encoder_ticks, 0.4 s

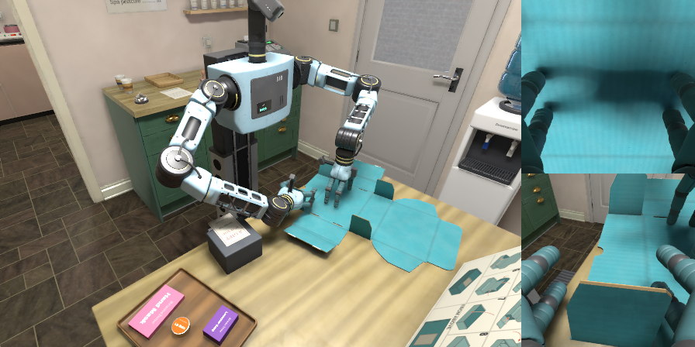R joints 50 61 -87 101 149 -55 -21, 339 -82 47, -26 92 -29, 96 27 0, 79, tips 18 -48 131, 19 48 131, -19 48 131, -19 -47 131. L joints 82 21 -101 96 81 -77 -6, 430 29 23, 0 0 -100, -13 99 0, 104, tips 18 60 131, 19 -60 131, -19 -60 131, -19 60 132. Torso joints 733. Base. Camera 812 -763 663, -58 60 -55, 72 70 -1
2616,2738,1060,3202,3748,1423,1814,79,18,-48,131,19,48,131,-19,48,131,-19,-47,131,2979,2292,897,3142,2964,1175,1982,104,18,60,131,19,-60,131,-19,-60,131,-19,60,132,733,0,0,2048

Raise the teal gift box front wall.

2592,2699,1121,3166,3739,1398,1834,80,18,-48,131,19,48,131,-19,48,131,-19,-48,131,2962,2287,889,3125,2951,1189,1974,104,18,60,131,19,-60,132,-19,-60,132,-19,60,132,731,0,0,2048
